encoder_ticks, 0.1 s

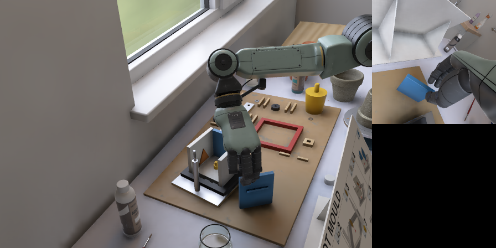R joints -26 30 61 38 -96 -96, 512 349 877, -2 2 -100, -56 83 3, 21, tips 20 37 149, 30 76 150, 8 77 150, -13 48 80. Torso joints 753. Camera 320 1020 1478, 38 -75 -55, -91 -41 -7
1754,2391,2739,2486,958,958,21,20,37,149,30,76,150,8,77,150,-13,48,80,753

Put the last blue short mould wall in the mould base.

1754,2391,2719,2484,974,945,10,20,42,149,30,69,150,8,72,150,-13,48,79,753
